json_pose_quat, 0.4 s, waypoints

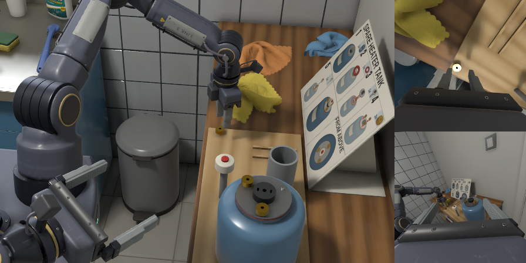R 299 -136 1174, 63 77 -14, 74 -64 -21, 110. L 428 472 831, 0 0 -100, 41 -91 0, 40. Base. Camera 448 -664 1773, -6 75 -66, 100 10 2
{"right": {"position": [0.299, -0.136, 1.174], "rotation": [0.343, -0.713, -0.248, -0.559], "gripper": 0.110}, "left": {"position": [0.428, 0.472, 0.831], "rotation": [0.001, 0.978, 0.208, -0.002], "gripper": 0.040}, "base": [0.000, 0.000, 0.000]}

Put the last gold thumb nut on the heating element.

{"right": {"rotation": [0.343, -0.713, -0.248, -0.560]}, "left": {"position": [0.426, 0.483, 0.826], "rotation": [-0.001, 0.972, 0.235, 0.001]}}
